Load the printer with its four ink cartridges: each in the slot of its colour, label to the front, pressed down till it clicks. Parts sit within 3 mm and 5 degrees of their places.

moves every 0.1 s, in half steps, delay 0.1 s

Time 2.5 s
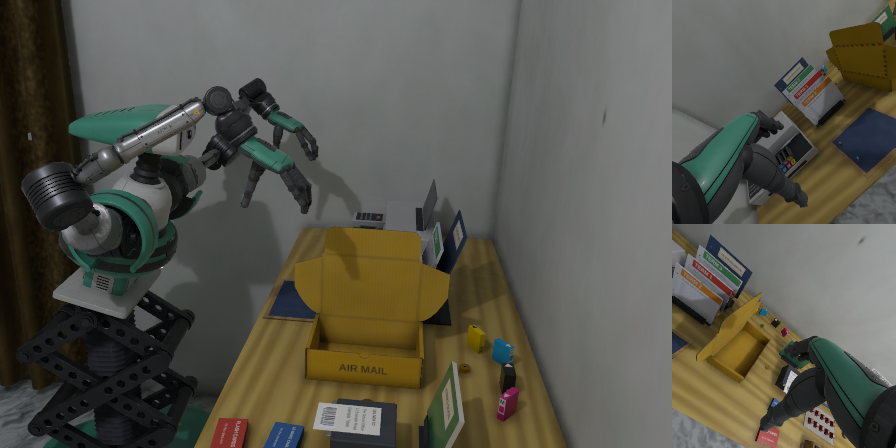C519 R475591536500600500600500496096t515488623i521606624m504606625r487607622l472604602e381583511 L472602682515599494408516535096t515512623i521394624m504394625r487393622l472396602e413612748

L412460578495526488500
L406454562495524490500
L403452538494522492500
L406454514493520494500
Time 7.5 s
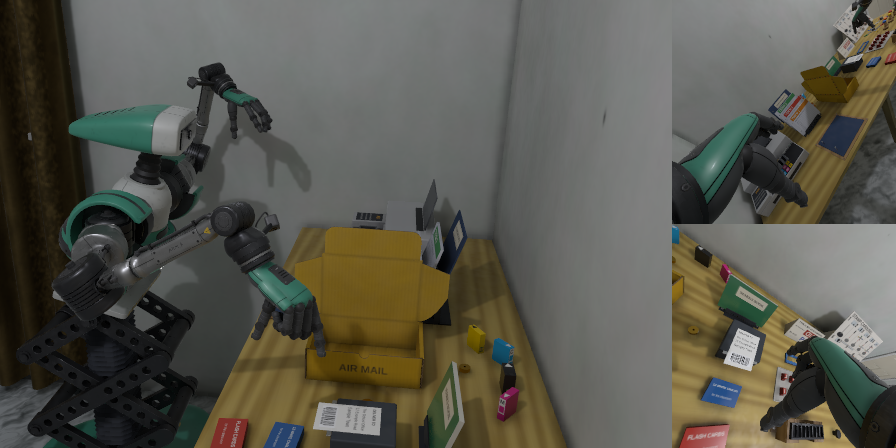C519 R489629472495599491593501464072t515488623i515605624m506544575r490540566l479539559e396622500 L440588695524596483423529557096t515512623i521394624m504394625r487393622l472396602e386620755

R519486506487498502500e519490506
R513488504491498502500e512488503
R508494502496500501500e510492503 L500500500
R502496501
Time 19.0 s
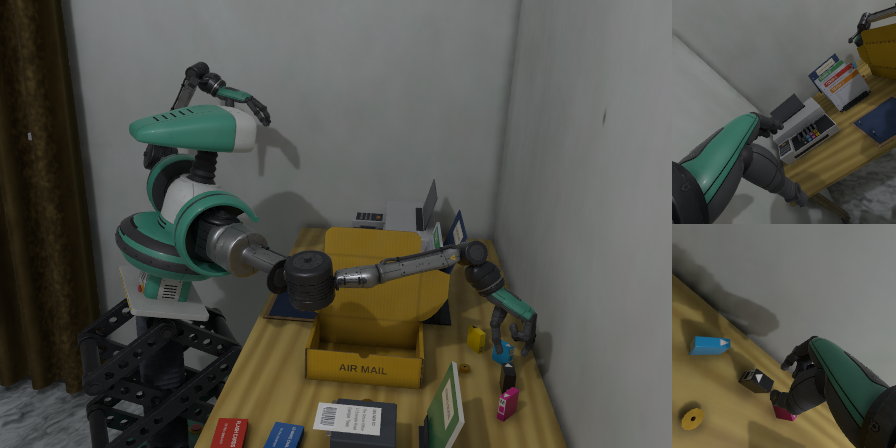C519 R599665530497598479599500487021t515522625i515572625m506544575r490540566l478539560e494628526 L437588713530595495406530516096t515512623i521394624m504394625r487393622l472396602e362620742

R499550502
R500542500
R500532500e498502499
R498518499e499496498
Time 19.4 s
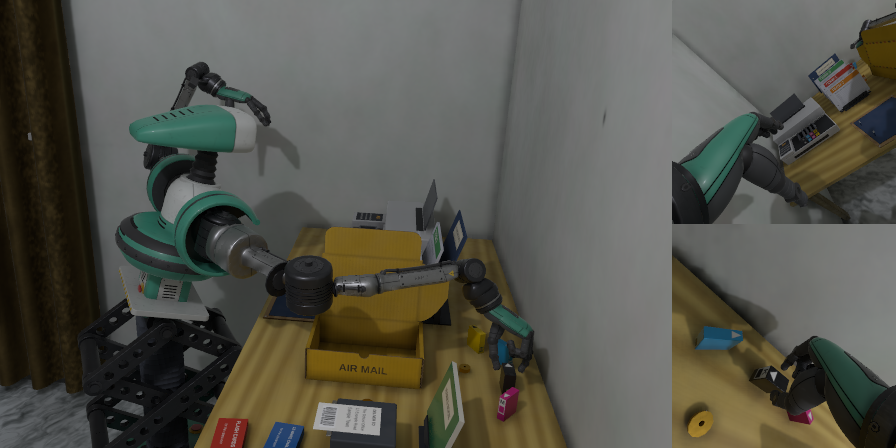C519 R599675530497598479599500487021t515522625i515572625m506544575r490540566l478539560e493630526 L437588713530595495406530516096t515512623i521394624m504394625r487393622l472396602e362620742

hold
hold
hold
hold
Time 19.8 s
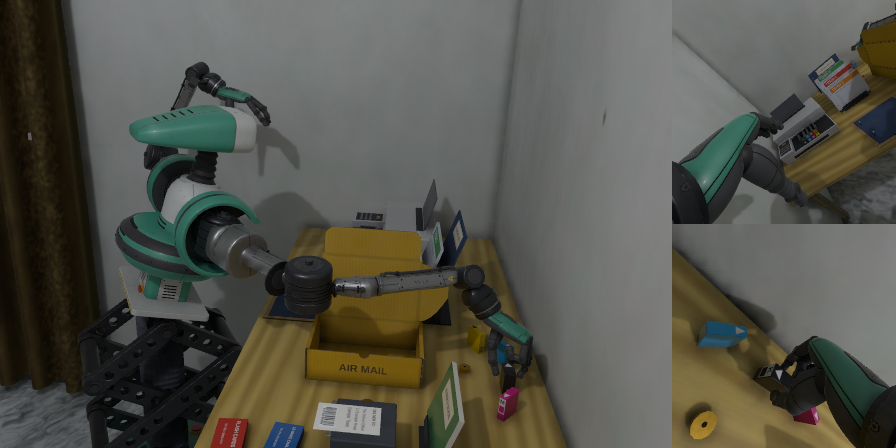C519 R599677530497598479599500487021t515522625i515572625m506544575r490540566l478539560e493629525 L437588713530595495406530516096t515512623i521394624m504394625r487393622l472396602e362620742

Rt500505500i500497500
Rt500507500i500495500
Ri500495500
Rt500506500i500495500
Rt500505500i500495500
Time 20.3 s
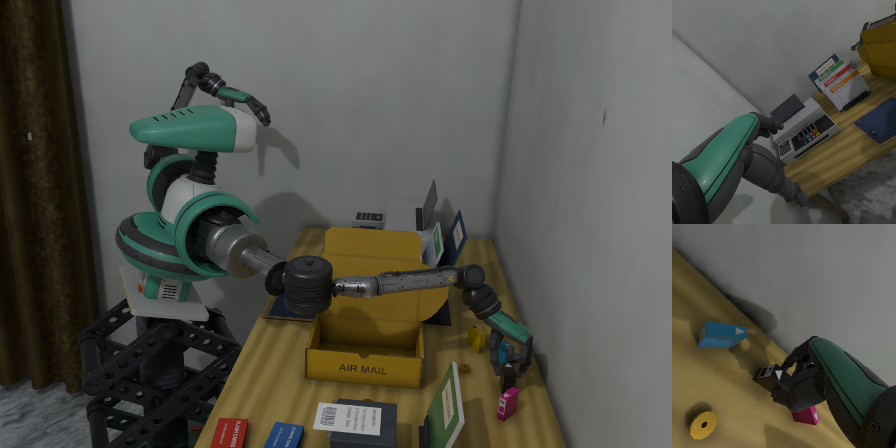C519 R599677530497598479599500487013t515528625i516568626m506544575r490540566l478539560e493629525 L437588713530595495406530516096t515512623i521394624m504394625r487393622l472396602e362620742

Rt500502500i500494500
Rt500503499i500496499m500500499r500500499l501500499
Rt501508497i501492497m500500497r500500497l501500498
R500494500t501513496i501489496l501500497
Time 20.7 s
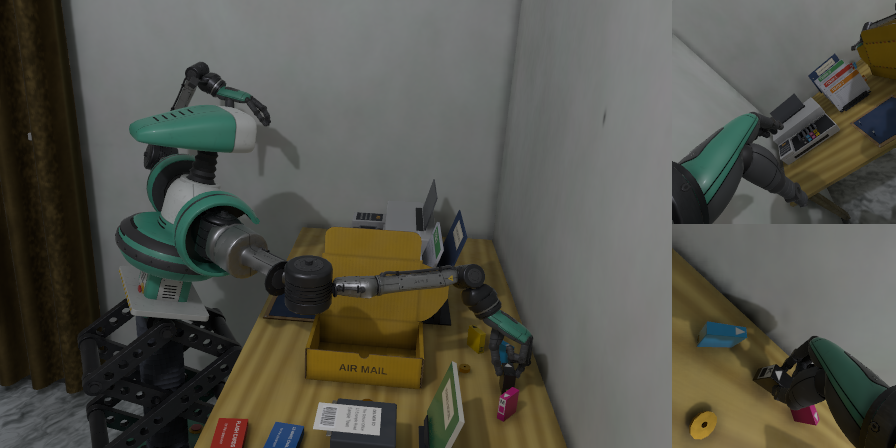C519 R599677530497598479599500487011t515529625i515565626m506544574r490540566l479539559e493629525 L437588713530595495406530516096t515512623i521394624m504394625r487393622l472396602e362620742

R500468500m500500497r500500497
R499434502m500500497r500500497l501500497
R499402502500496500500i502489497m500500497r500500497
R499382504500492500500m500500497r500500497l500500498
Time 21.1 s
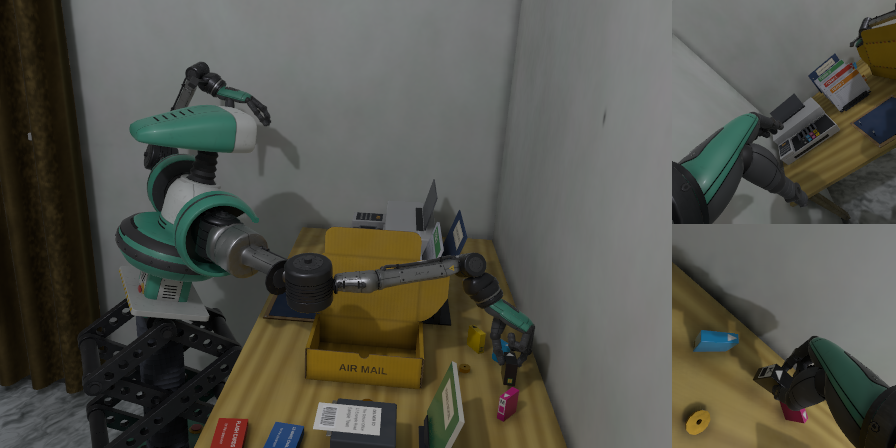C519 R599668531497598479599500488009t515530624i515564625m506544570r490540562l479539556e493628525 L437588713530595495406530516096t515512623i521394624m504394625r487393622l472396602e362620742

R498372508500490500500m500500497r500500497l500500498
R495370509500486500500
R494370515500484500500m500500497r500501498l500501498
R492370519500482500500e522454532
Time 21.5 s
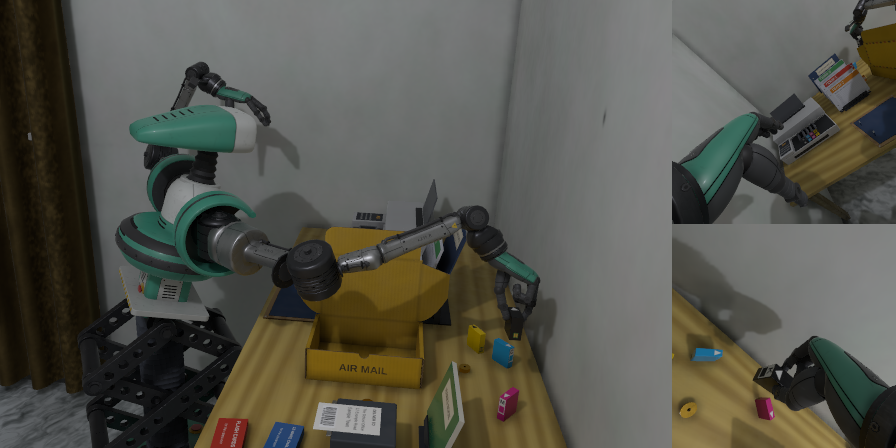C519 R599641532500598480600500497009t515530624i516564625m506544567r491540559l479539553e496623528 L437588713530595495406530516096t515512623i521394624m504394625r487393622l472396602e362620742

R490370526499482502500m500500497r499501498e522444540
R488372532500482500500r499501499l500501499
R486378542500480500500
R483380551500480500500
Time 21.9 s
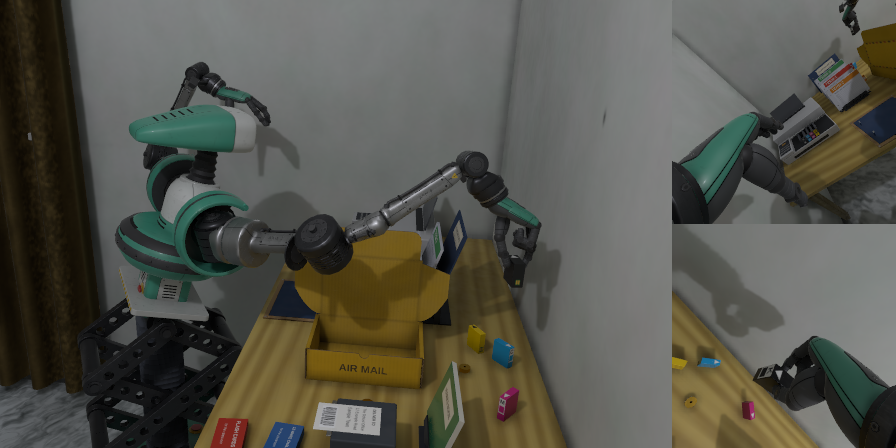C519 R596614538502598480600500510009t515530624i516564625m506544564r490541557l478541552e500612536 L437588713530595495406530516096t515512623i521394624m504394625r487393622l472396602e362620742

R478386560500480500500m500501499r500501499l500501499
R473394571498478499500
R469404583498478499500
R468414593500478500500
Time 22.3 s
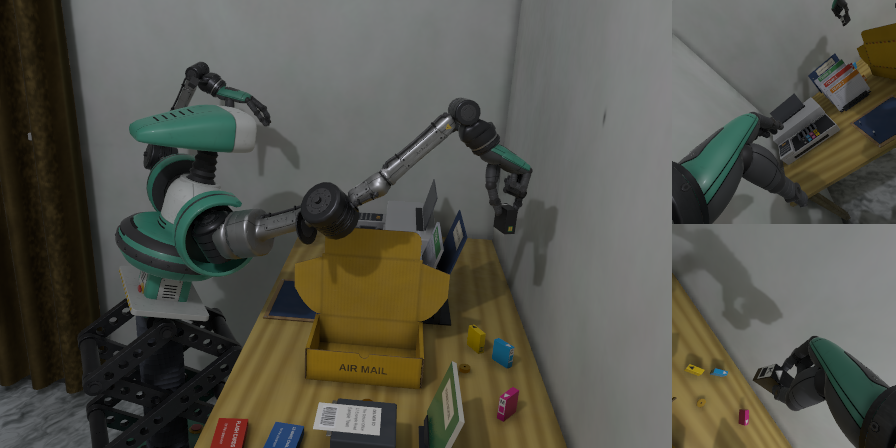C519 R592591551506598480597500526010t515530624i516564625m506545563r490542556l478542551e502598548 L437588713530595495406530516096t515512623i521394624m504394625r487393622l472396602e362620742

R465428602500478500500
R462440608500478500500
R460452613500478500500e495472538
R461462618500476500500
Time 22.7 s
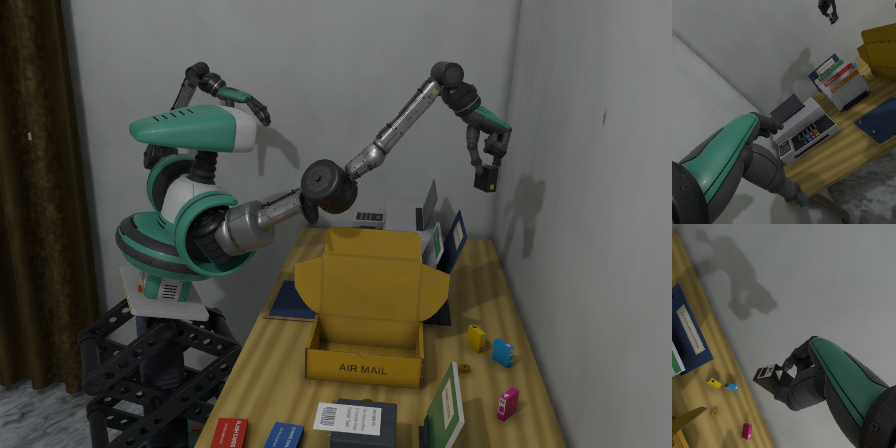C519 R584577573509598481591500541010t515530624i516564625m506545563r490542556l478542551e502589559 L437588714530595495406530516096t515512623i521394624m504394625r487393622l472396602e362620742

R460472620500476500500
R460480622502476501500
R457488623502476501500
R457494623500476500500
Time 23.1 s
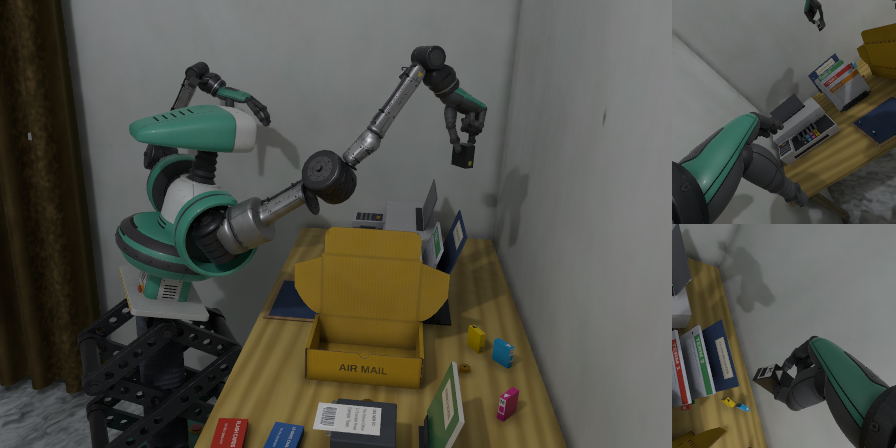C519 R576571599512598483583500556010t515530624i516564625m506545563r490542556l478542551e501586567 L437588713530595495406530516096t515512623i521394624m504394625r487393622l472396602e362620742

R457500623499476502500
R459502623502476501500e498496548
R459508623502476501500e497498545
R458512621500476500500
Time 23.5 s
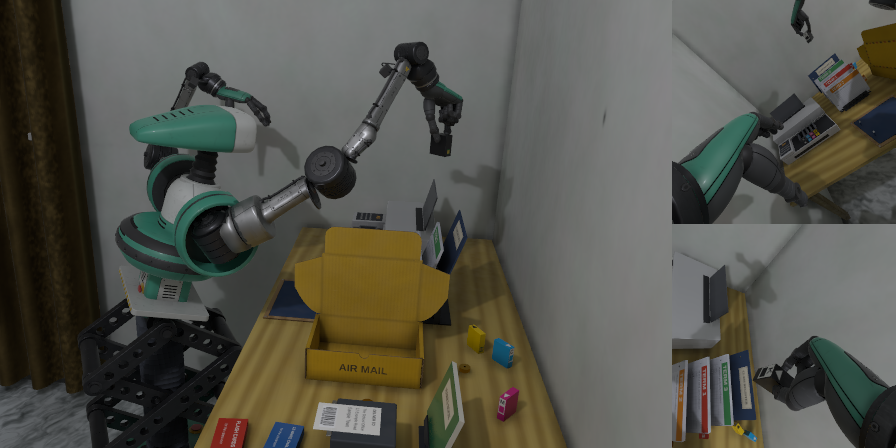C519 R567572625515598485572500570010t515530624i516564625m506545563r490542556l478542551e502586577 L437588714530595495406530516096t515512623i521394624m504394625r487393622l472396602e362620742

R458516621500476500500
R458522621502478501500
R460526620502478501500
R460528620502476501500
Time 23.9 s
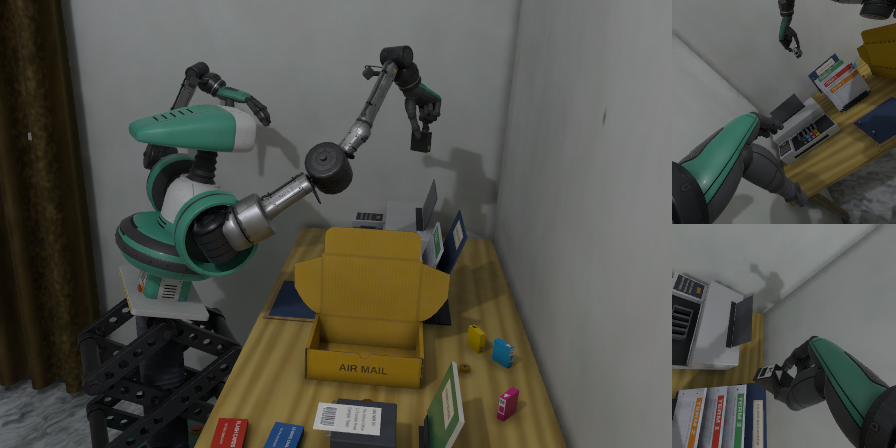C519 R559576651517598488559500581010t515530624i516564625m506545563r490542556l478542551e501586589 L437588713530595495406530516096t515512623i521394624m504394625r487393622l472396602e361620742

R459532617500476500500
R458538615500478500500
R458544613501480498500
R459550611502480499500e478510552
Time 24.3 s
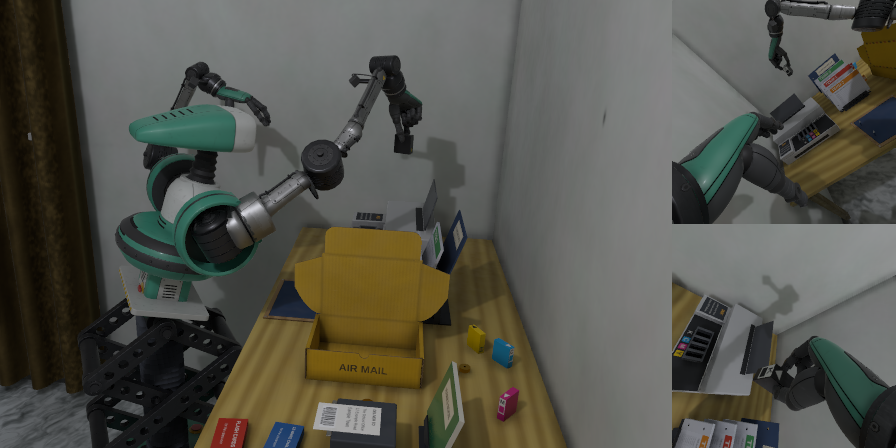C519 R550583676518598490545501589010t515530624i516564625m506545563r490542556l478542551e497588603 L437588714530595495406530516096t515512623i521394624m504394625r487393622l472396602e362620742

R462558608502478501500e473508550
R463564602502480501500e472508546
R463572595502480499500e483514537
R466584588501482498500e488524532
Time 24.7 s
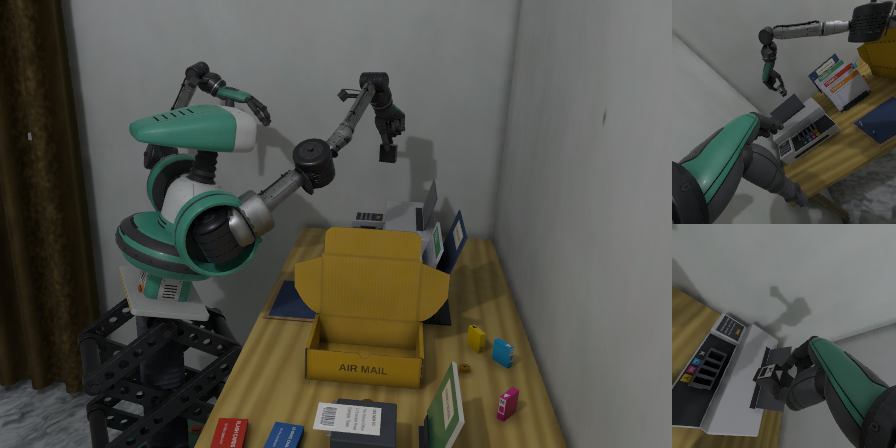C519 R542596699520598493531500595010t515530624i516564625m506545563r490542556l478542551e491590615 L437588714530595495406530516096t515512623i521394624m504394625r487393622l472396602e362620742

R471596577502482501500e503530520
R475606563502482501500e520544510
R480618546500482500500e533554495
R485618535500484500500
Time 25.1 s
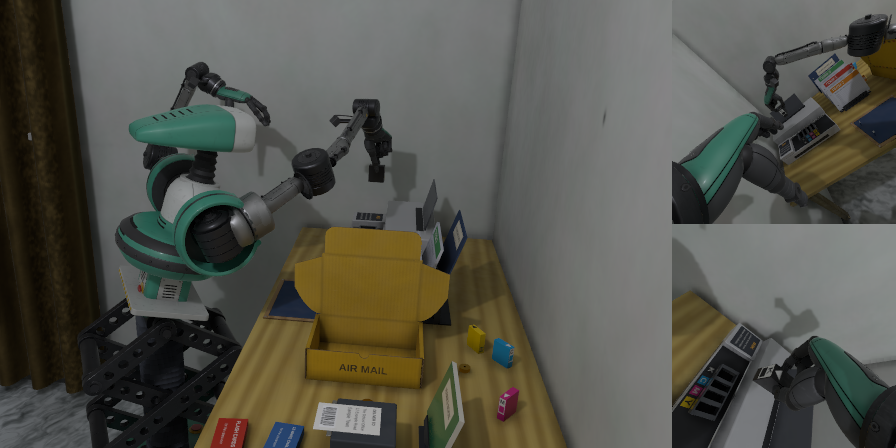C519 R536617714521598496518500598010t515530624i516564625m506545563r490542556l478542551e491597620 L437588714530595495406530516096t515512623i521394624m504394625r487393622l472396602e362620742

R489610522502490501500
R492598512
R495580503500498500500
R498564501
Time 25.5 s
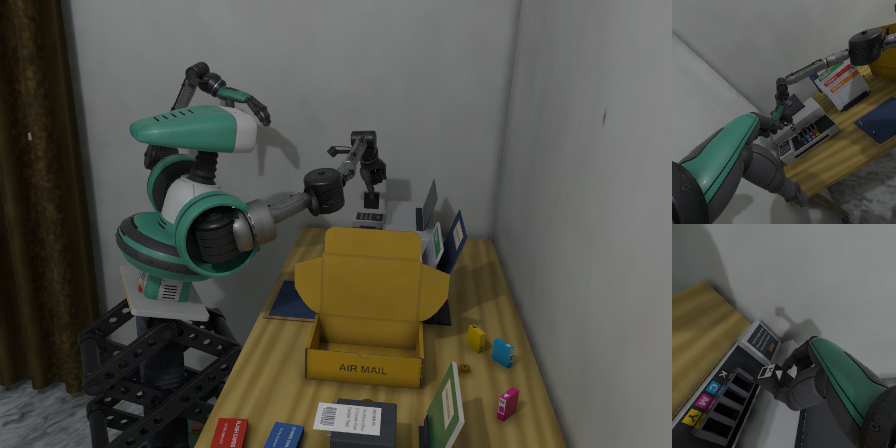C519 R534640719521598498511500599010t515530624i516564625m506545563r490542556l478542551e498608617 L437588714530595495406530516096t515512623i521394624m504394625r487393622l472396602e362620742

R498544499
R498528499
R500512500
R501504498
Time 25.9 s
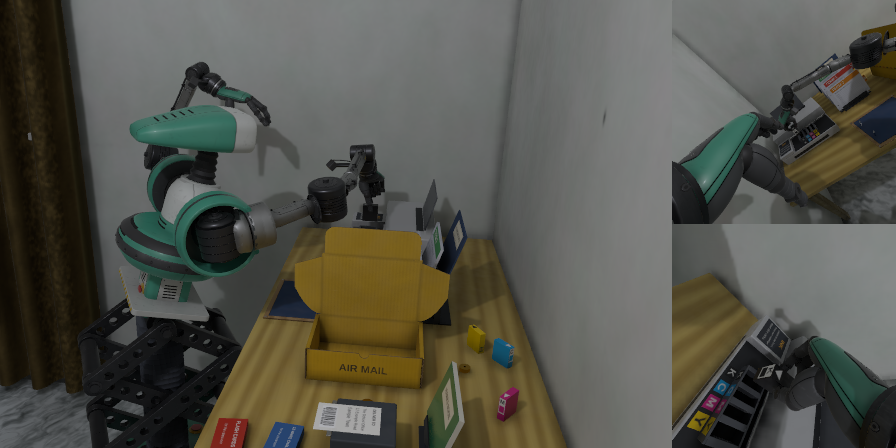C519 R533649719521598498511500599010t515530624i516564625m506545563r490542556l478542551e500613616 L437588714530595495406530516096t515512623i521394624m504394625r487393622l472396602e362620742

hold
hold
hold
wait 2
R496506499502500501500e503494490
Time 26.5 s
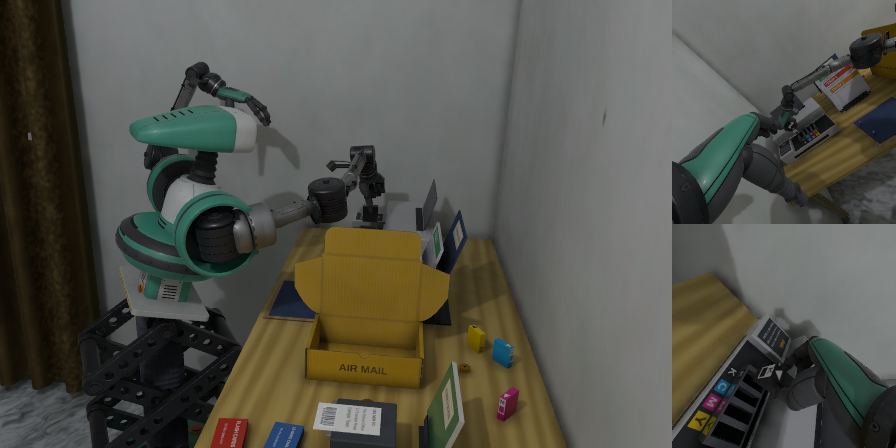C519 R533649719521598498511500599010t515530624i516564625m506545563r490542556l478542551e501613616 L437588714530595495406530516096t515512623i521394624m504394625r487393622l472396602e362620742

R493514496e508498488
R493518496502500499500
R495522496
R498520499502500501500
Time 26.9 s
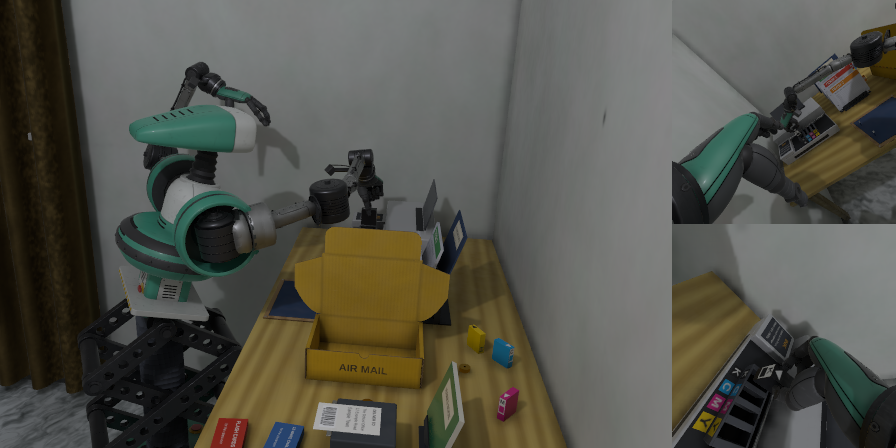C519 R532652718521598499511499599010t515530624i516564625m506545563r490542556l478542551e502613614 L437588713530595495406530516096t515512623i521394624m504394625r487393622l472396602e362620742

R498520499
R498520499
R498518499
R500512500
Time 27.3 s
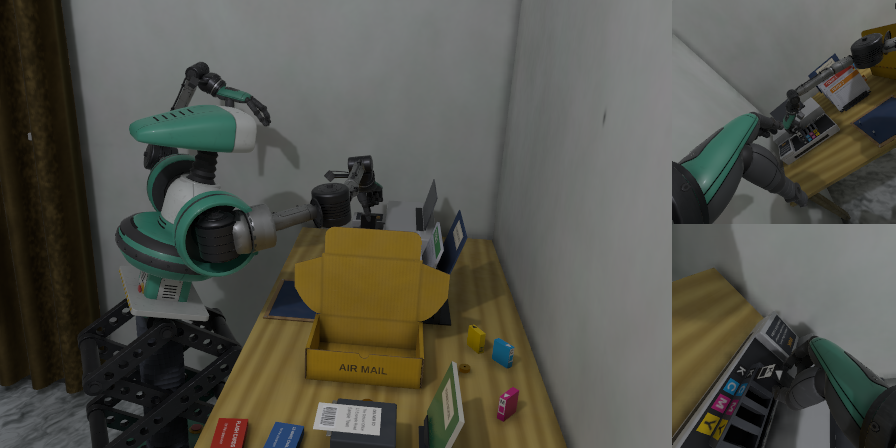C519 R532657718521598500511498599010t515530624i516564625m506545563r490542556l478542551e503615612 L437588714530595495406530516096t515512623i521394624m504394625r487393622l472396602e362620742

hold
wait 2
Rt503522492i503479492m500500501r500501501l501499501
R500504500t505536483i506466483m500499502
R500508500t506542477i508459477m500500501
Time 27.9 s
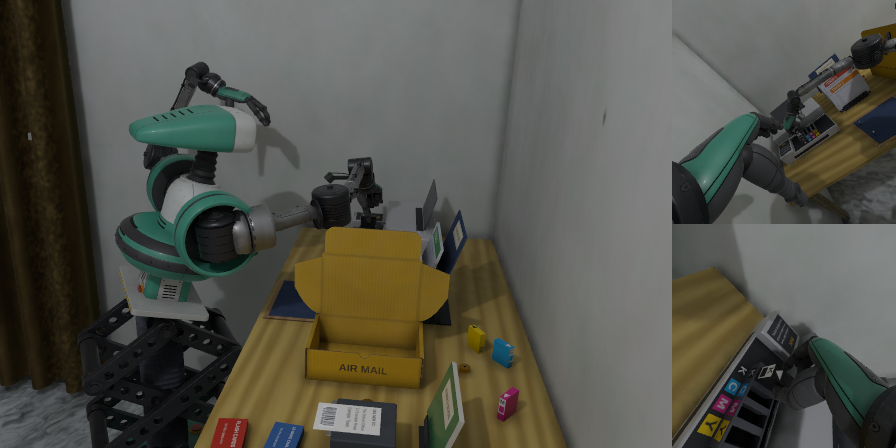C519 R532657718521598500511498599009t515531624i515564625m506545563r490542556l478542551e503616612 L437588713530595495406530516096t515512623i521394624m504394625r487393622l472396602e362620742

R500510500r500500499
R501516498i508459477m500501499l500501499
R501522498t506540479i508458476
R502528501t507539479
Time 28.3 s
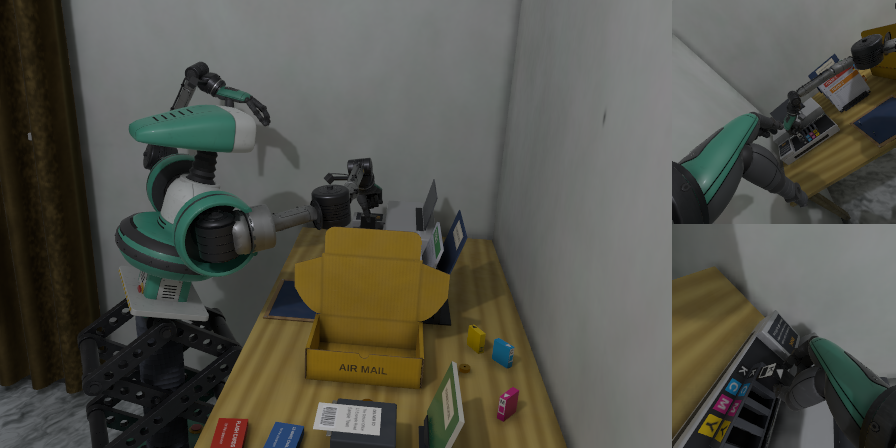C519 R532658718521598500511498599007t514534623i516565625m506545564r490543556l479541552e503617612 L437588713530595495406530516096t515512623i521394624m504394625r487393622l472396602e362620742

R502526501
R500532500
R500538500
R502540501
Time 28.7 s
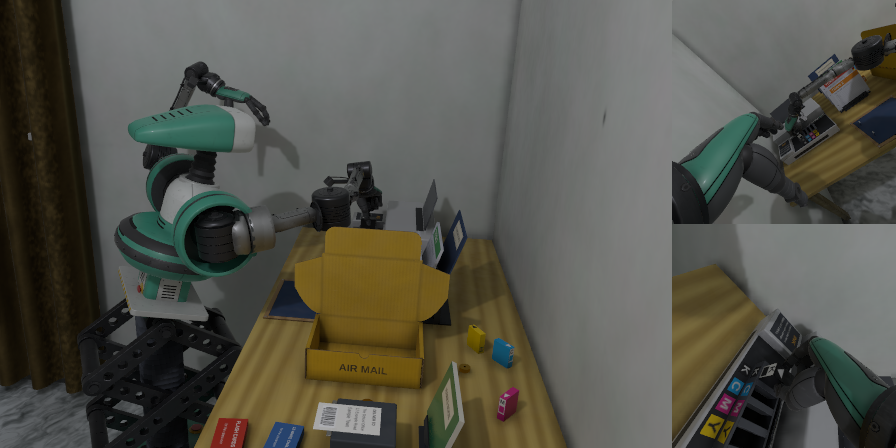C519 R532660718521598501511497599007t514534623i515565625m506545563r490543556l478542551e503618612 L437587713530595496406530516096t515512623i521394624m504394625r487393622l472396602e362620742

R502532501
hold
hold
hold
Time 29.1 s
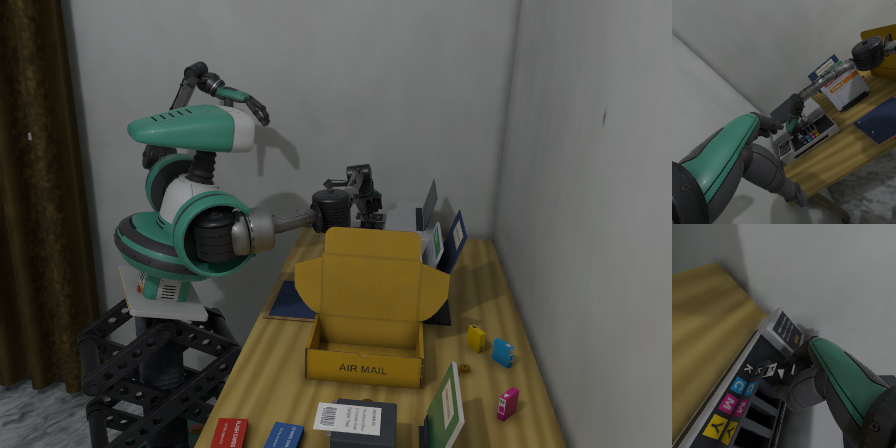C519 R532662718521598501511496599007t514534623i515565625m506545563r490543556l478542551e504619612 L437587713530595496406530516096t515512623i521394624m504394625r487393622l472396602e362620742

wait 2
R503522503
R503512503t505531485i506467485
R501506502t501511497i502488497
R502502501t499500500i500501500
R500500500t499500500i499502500
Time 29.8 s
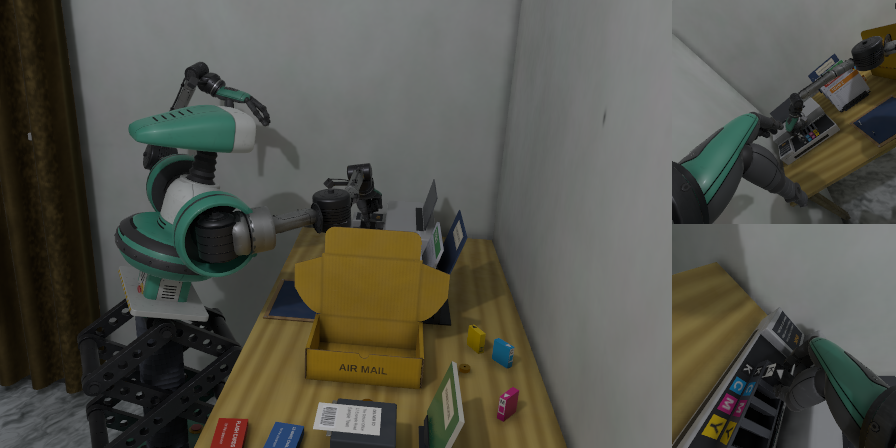C519 R532662718521598500511497599008t514532623i516565625m506545563r490543556l478542551e504619612 L437588713530595495406530516096t515512623i521394624m504394625r487393622l472396602e362620742

R500496500t500500499i500502500
R500470500t500500499i500501500
R502436501t500499499i500502500e492468506
R507402496e488452507
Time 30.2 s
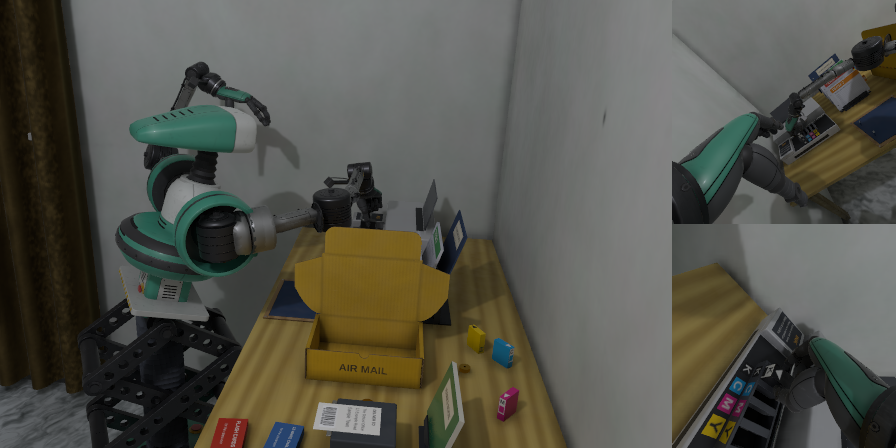C519 R532660718521598500511498599012t514530623i515568625m506545563r490543556l478542551e503618612 L437588714530595495406530516096t515512623i521394624m504394625r487393622l472396602e362620742

R516384488t500496501i500501500m500499504r500498502l500499501e484446506
R526380476500502500500t501496501i500499500m500500506r500498506l501498505
R534382464m500500506l500499504
R541388452501506502500l501498504
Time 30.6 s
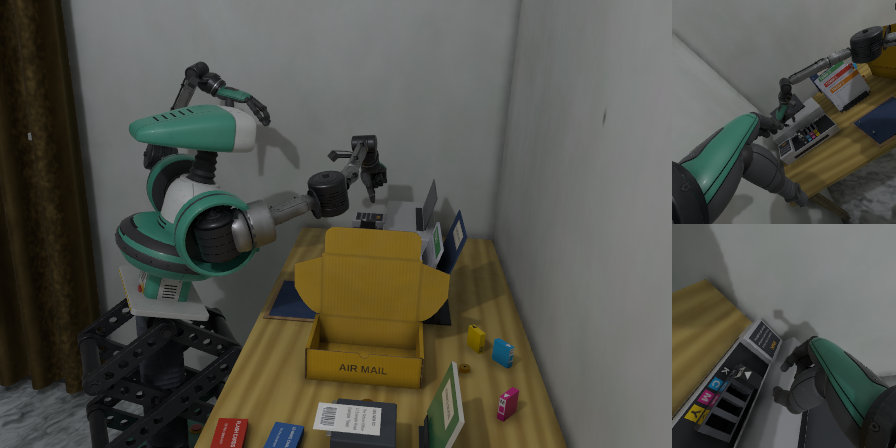C519 R535637716521598500512498599015t514527624i515569625m506545566r490541558l478541553e501607613 L437588714530595495406530516096t515512623i521394624m504394625r487393622l472396602e362620742

R544392442503510503500m500500502r500500502l501498503
R547398433503512505500m500500502r500500502l501499503
R548406424503512505500m500500502r500500502l500500502
R548414416505512504500m500500502r500500502
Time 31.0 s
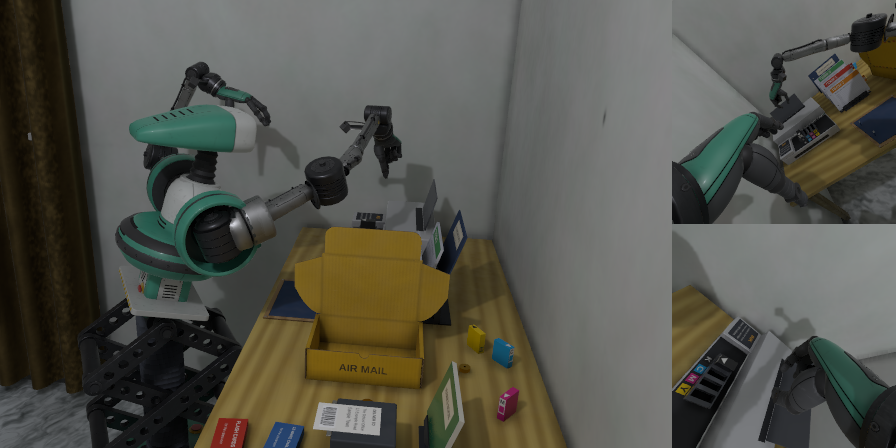C519 R544614704519598500518496598016t515526624i515568625m507545570r490540563l479538557e499598610 L437588713530595495406530516096t515512623i521394624m504394625r487393622l472396602e362620742

R546420407505514504500m500500502r500500502l500500501e508462452
R546426401505514506500l500500501
R543432396505514506500
R540440393505514504500m500499501
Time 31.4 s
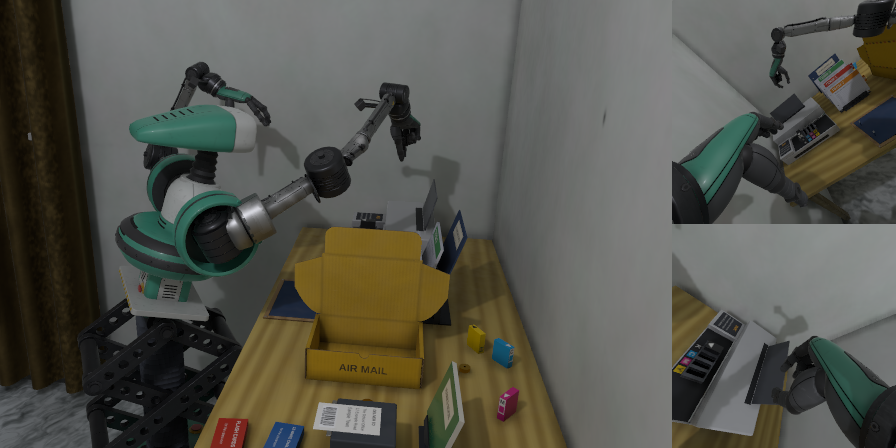C519 R554597685516599502527494596016t515526624i515568625m507545573r490540565l479539559e500591601 L437588713530595495406530516096t515512623i521394624m504394625r487393622l472396602e362620742

R539442391505516504500
R540448387505516506500m500499501
R539454384505516506500e498482443
R535460381505516504500
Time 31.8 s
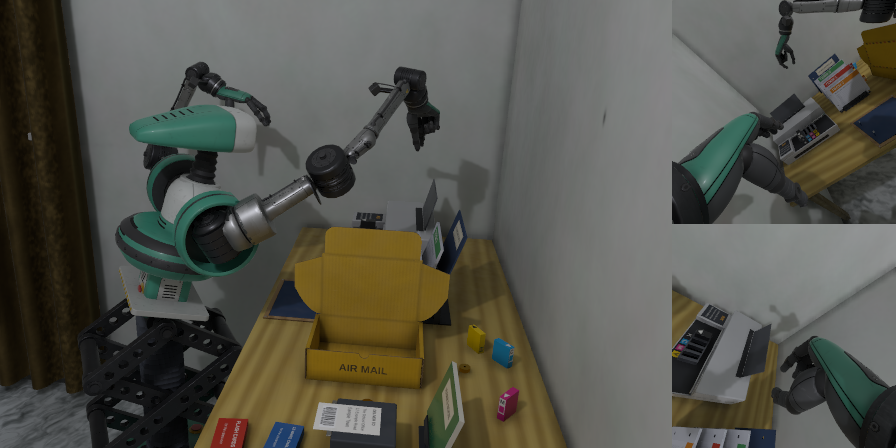C519 R562584662513599505538491592015t515526624i515568625m507544574r490540566l479539559e502588589 L437588713530595495406530516096t515512623i521394624m504394625r487393622l472396602e362620742

R534464379505516504500
R534470379507516504500
R535476377507516504500
R535482375505516504500
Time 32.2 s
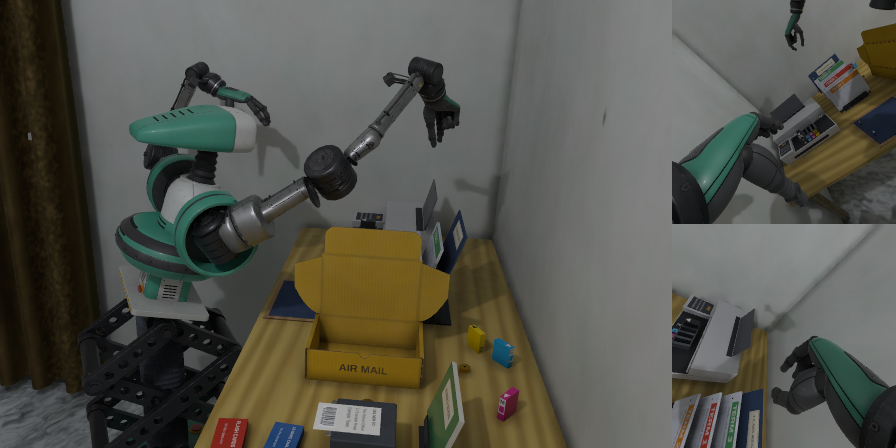C519 R569577637511599508549488587015t515526624i515568625m507543574r490540566l479539559e502586576 L437588713530595495406530516096t515512623i521394624m504394625r487393622l472396602e362620742

R535486375506516502500
R533494374506516502500
R535502375508516502500
R536514377508516502500
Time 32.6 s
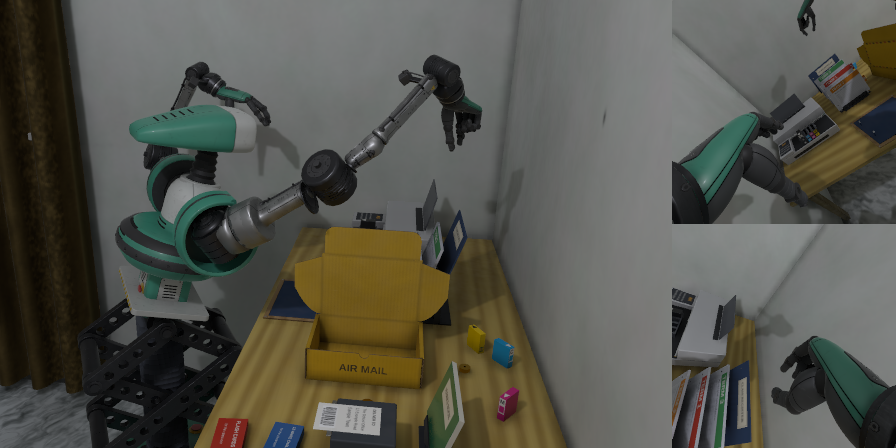C519 R577574611510599512559484580015t515526624i515568625m507543574r490540566l479539559e501586566 L437588713530595495406530516096t515512623i521394624m504394625r487393622l472396602e362620742

R538526380506516502500
R541540385506516502500
R541554391506516502500e502518459
R540572401506514502500e502536444
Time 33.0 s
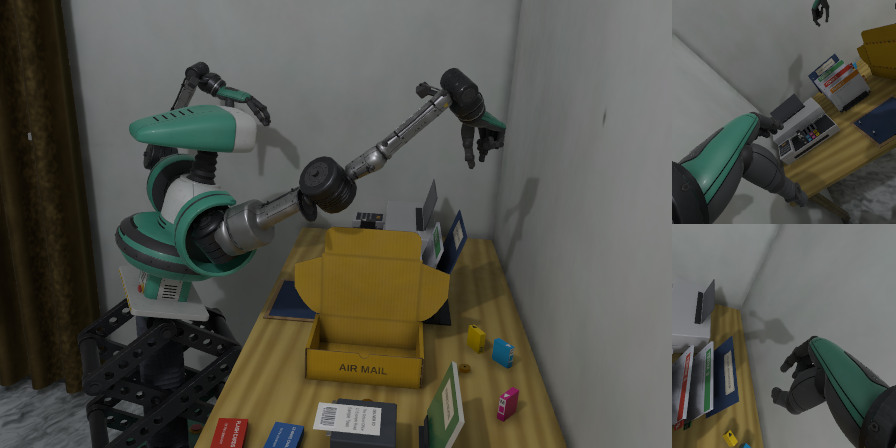C519 R585579585510598516568481571015t515526624i515568625m507543574r490540566l479539559e501588558 L437588713530595495406530516096t515512623i521394624m504394625r487393622l472396602e362620742

R539584409506514502500
R539598426506514500500
R535608439506514500500
R529616452506514500500
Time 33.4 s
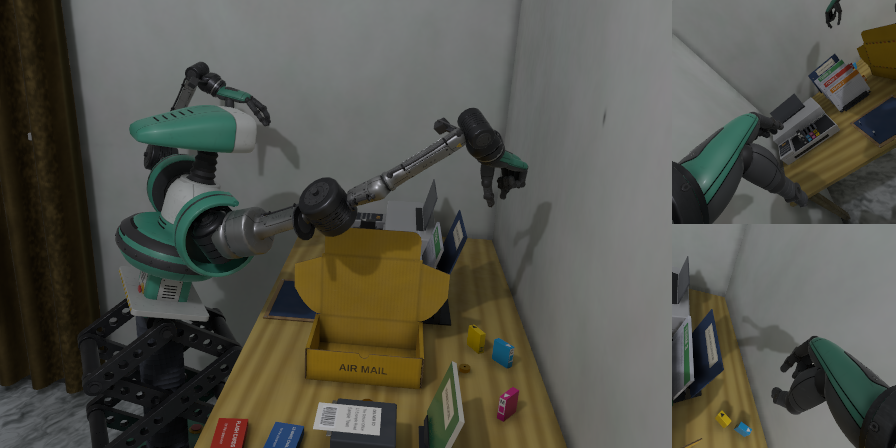C519 R593596566511597520575479563015t515526624i515568625m507543574r490540566l479539559e501598546 L437588713530595495406530516096t515512623i521394624m504394625r487393622l472396602e362620742

R525620464506512500500
R521624471504512499500
R517626478504510499500e475552451
R513628485504506499500
